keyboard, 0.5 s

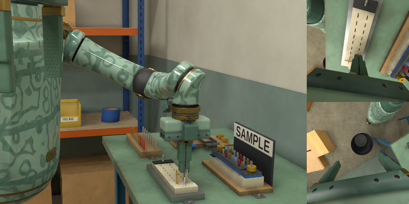R -130 47 418, 0 100 0, 14 0 99, 110. L 75 325 897, 0 100 0, 96 0 26, 0. Base. Camera 384, 0 18 98, 100 -1 0

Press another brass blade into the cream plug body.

L> d1 f8 w1 x1
